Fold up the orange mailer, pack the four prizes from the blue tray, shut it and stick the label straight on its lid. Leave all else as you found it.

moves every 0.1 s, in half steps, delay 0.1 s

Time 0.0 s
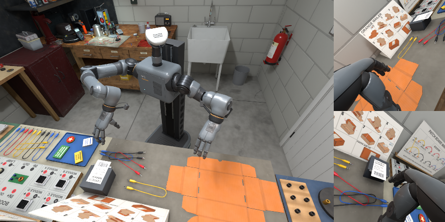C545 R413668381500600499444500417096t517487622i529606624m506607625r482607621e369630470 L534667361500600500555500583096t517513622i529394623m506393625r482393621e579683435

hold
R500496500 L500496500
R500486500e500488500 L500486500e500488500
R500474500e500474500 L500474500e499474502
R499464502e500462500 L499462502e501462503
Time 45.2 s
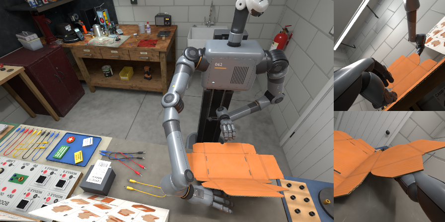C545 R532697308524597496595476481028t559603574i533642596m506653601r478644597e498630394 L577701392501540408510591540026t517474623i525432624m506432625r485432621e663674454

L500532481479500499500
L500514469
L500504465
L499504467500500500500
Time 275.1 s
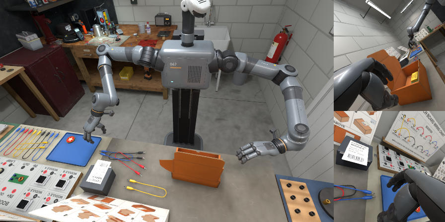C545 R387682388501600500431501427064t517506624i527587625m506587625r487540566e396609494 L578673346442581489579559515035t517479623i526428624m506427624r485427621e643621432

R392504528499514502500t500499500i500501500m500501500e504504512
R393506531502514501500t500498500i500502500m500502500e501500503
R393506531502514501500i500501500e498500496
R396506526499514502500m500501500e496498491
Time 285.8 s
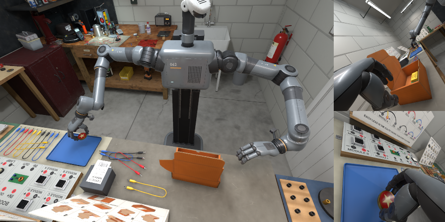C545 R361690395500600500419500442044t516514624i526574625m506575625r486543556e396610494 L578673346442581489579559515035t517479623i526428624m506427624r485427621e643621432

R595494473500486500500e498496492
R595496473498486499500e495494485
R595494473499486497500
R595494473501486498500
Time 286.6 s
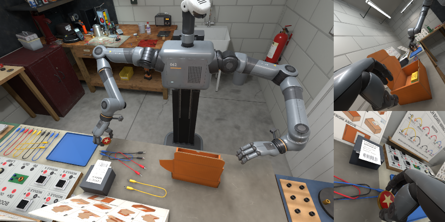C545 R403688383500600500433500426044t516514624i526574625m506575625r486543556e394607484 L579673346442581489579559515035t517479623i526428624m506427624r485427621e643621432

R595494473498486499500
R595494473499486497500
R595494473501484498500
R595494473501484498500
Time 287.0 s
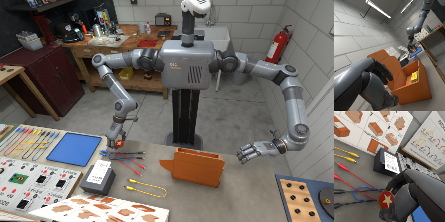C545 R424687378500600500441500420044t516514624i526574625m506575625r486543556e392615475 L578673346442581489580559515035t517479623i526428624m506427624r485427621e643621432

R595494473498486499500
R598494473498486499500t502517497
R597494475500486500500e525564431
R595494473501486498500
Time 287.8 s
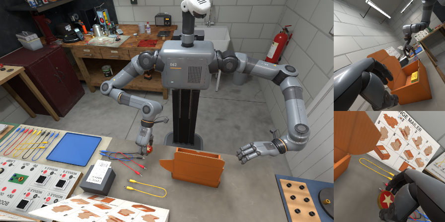C545 R465684366500600500459500409044t516514623i526575625m506575625r486543556e404645448 L579673346442581489580559515035t517479623i526428624m506427624r485427621e643621432

R591484478500484500500e545518429
R587480476501484498500
R586480477499484497500
R585488479498488499500
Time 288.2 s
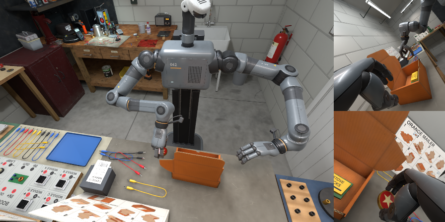C545 R485681361500600500470501405044t516514623i526575625m506575625r486543556e414651432 L579673346442581489580559515035t517479623i526428624m506427624r485427621e643621432

R582494480500494500500
R582498480e565506443
R582500480498498499500e564500448
R582498477498496499500
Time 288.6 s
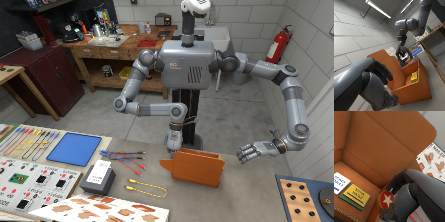C545 R503680356500600500474500403044t516514623i526575625m506575625r486543556e428653420 L579673346442581489579559515035t517479623i526428624m506427624r485427621e643621432

R581498479
R581500479
R581500479498496499500
R575510480
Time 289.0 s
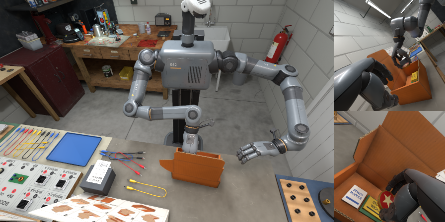C545 R521680351500600500476500403044t516514623i526575625m506575625r486543556e443653411 L579673346442581489580559515035t517479623i526428624m506427624r485427621e643621432

R567524482e559492480
R550540486e544496489
R534552490e531504500
R515568495e515514509
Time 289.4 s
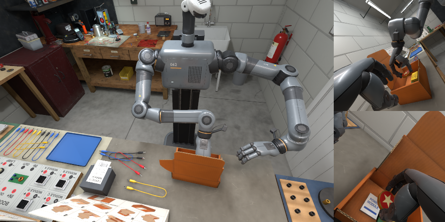C545 R535687347500600500477500403044t516514623i526575625m506575625r486543556e456652406 L579673346442581489579559515035t517479623i526428624m506427624r485427621e643621432

R503574499e505518515
R497556501e500514512
R497530501
R499514502
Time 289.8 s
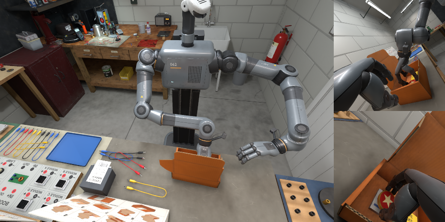C545 R536699347500600500478500403044t516514623i526575625m506575625r486543556e458654408 L579673346442581489579559515035t517479623i526428624m506427624r485427621e643620432

R500504500
hold
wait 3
R499498502
R499496502
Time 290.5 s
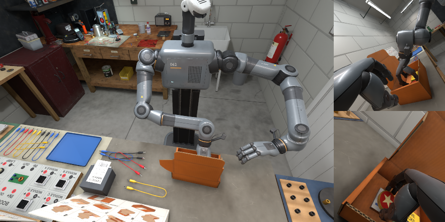C545 R536701347500600500477500403044t516514623i526575625m506575625r486543556e458655409 L579673346442581489579559515035t517479623i526428624m506427624r485427621e643621432

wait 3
R500500500t501508499i500495499m500496499
Rt500499500i500499500m500499500
Ri500501500m500501500
Rt500499500i500502500m500502500
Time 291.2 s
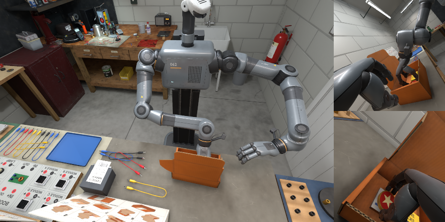C545 R536700347500600500477500403047t516512623i526575625m506575625r486543556e458655409 L579673346442581489579559515035t517479623i526428624m506427624r485427621e643621432

Rt500499500i500503500m500503500
Rt500497500i500504500m500504500
Rt500493500i501510500m500509500r500499504
Rt501494500i501510500m500509500r500499505
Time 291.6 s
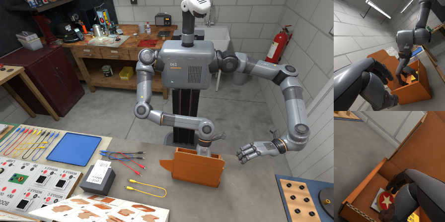C545 R536700347500600500477500403052t516510623i526578625m506579625r486543556e458655409 L579673346442581489579559515035t517479623i526428624m506427624r485427621e643621432

Rt501496500r500499505
Rr500499505
Rr500499505
Rr500499504
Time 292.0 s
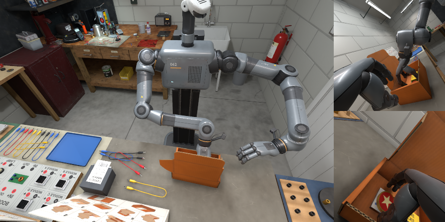C545 R536700347500600500477500403065t517505623i527587625m506587625r487541563e458655409 L579673346442581489579559515035t517479623i526428624m506427624r485427621e643621432

R500476500t500501500
R500432500
R485404505
R460402516502500501500e465480488
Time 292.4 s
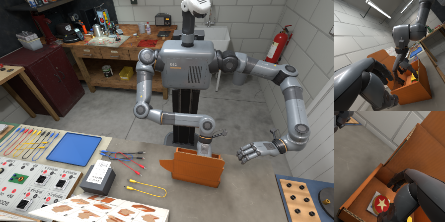C545 R536691347501600500477500403065t517506623i527587625m506587625r487540566e458654408 L579673346442581490579559515035t517479623i526428624m506427624r485427621e643621432

R433424522e442488500 L495500501500502500500
R409456527e422500521 L488502500499506502500
R395480528e410506537 L486502501499508502500e492528493
R390488527e407502546 L485502502501508503500e491532495
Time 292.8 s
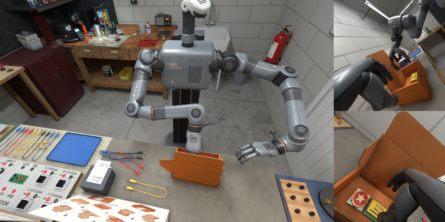C545 R520677352501600500478500403064t517506623i527587625m506587625r487540566e446652409 L577673346441580491579560512035t517479623i526428624m506427624r485427621e643622431

R389488529e407498554 L485504502501508503500e491528492
R391486530e410492560 L486504501498510503500e490526489
R397482524499502495500e415490568 L479508504498514499500t500499500r500501500e487530487
R407474514497506482500e420488578 L467518508500518493500t500494500i500503500m500502500e485532482
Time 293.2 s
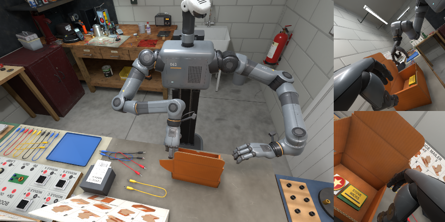C545 R497674358501600499477500403064t517506623i527587625m506587625r487540566e426652420 L574674346439579495579561506035t517479623i526428624m506427624r485427621e641628429

R416468508495506474500 L458524512499522490500t500500501i500500501m500501500r500501500e482526475
R417466506493506473500 L456524515498524487500t500494500i500503500m500502500r500501500e481520470
R417466506491506472500 L456524515498524487500t500501500i500501500r500501500e480516467
R419464507493508470500 L457524514500524488500i500501500r500501500
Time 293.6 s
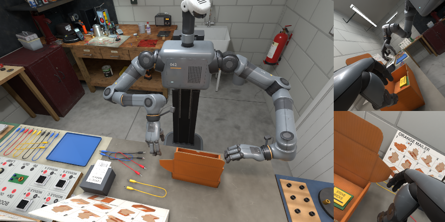C545 R479667360520598494473500404064t517506623i527587625m506587625r487540566e409649439 L565679349445584504583555492030t517475623i526430625m506429624r485428621e637634424

R439472505495506478500 L468518511499518490500i500499500
R471486501496502491500 L485508505499510495500
hold
hold
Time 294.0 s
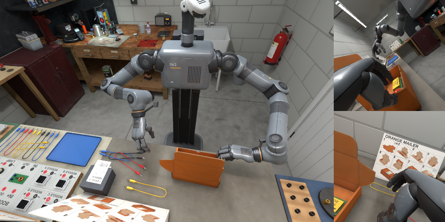C545 R468662361533594490471500404064t517506623i527587625m506587625r487540566e402645454 L560683351451587510585550482031t517477623i526429625m506429624r485429621e634636419

hold
hold
hold
L497500501
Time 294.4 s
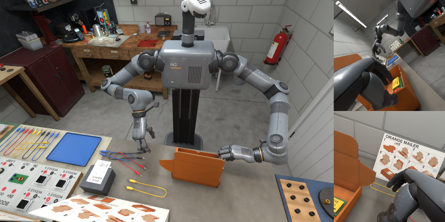C545 R469662360532594490471500404064t517506623i527587625m506587625r487540566e402645454 L560683351451587510585550483031t517477623i526429625m506429624r485429621e634636419

L497500501
hold
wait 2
Rt500499500i500501500
Rt500495501i501506501m500503501r500499505
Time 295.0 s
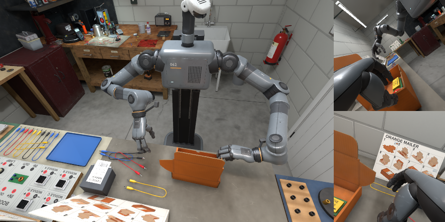C545 R469662360532594490470500404064t517506623i527587625m506587625r487540566e402645454 L559683351451587510585550483031t517477623i526429625m506429624r485429621e634636419

Rt500489500i501512500m500510500r500502526
Rt500485499i501515499m500516500r498529550
Rt500486498i501509499m500516499r496557548
Ri501507498r495558528
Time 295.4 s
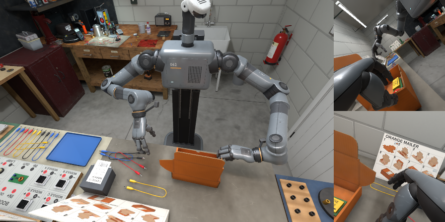C545 R469662360532594490470500404091t517493623i529602625m506600625r487552607e402645454 L560683351451587510585550483031t517477623i526429625m506429624r485429621e634636419

Rr497535507
Rr499516498
Rr499509498
R499500497497502493500i500501500m500499500r500503498 L498502499
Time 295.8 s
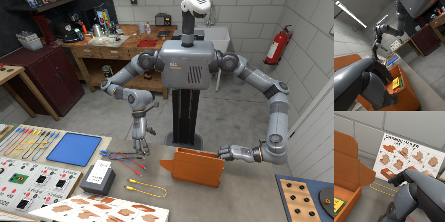C545 R469662360532594490470500404096t517487622i529603624m506607624r483602622e402645454 L560683351451587510585550483031t517477623i526429625m506429624r485429621e634636419

R496498488494504482500t500509502i500496501m500497500 L496508500
R495496481494504475500t500502501i500499500 L493512503
R495494478492504474500t500504501i500495500m500494500r500495500 L493512503
R495494478490504473500t500506500i500496499m500494500r501494500 L493512503
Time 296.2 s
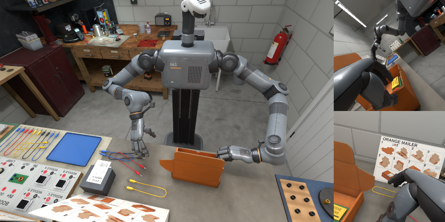C545 R469661357544589486468500405094t517491623i529601625m506604624r482603621e403647457 L559685352451587510585550483031t517477623i526429625m506429624r485429621e633637419

R496496479490504473500i500495500m500494500 L495512501
R496496479489506475500t500506500i500495500m500494500r500495500 L495512501
R496496479489506475500t500505500i499494500m500494500r501495500 L497514501
R498496480489506475500t500506500m500490500r501490500 L497518501
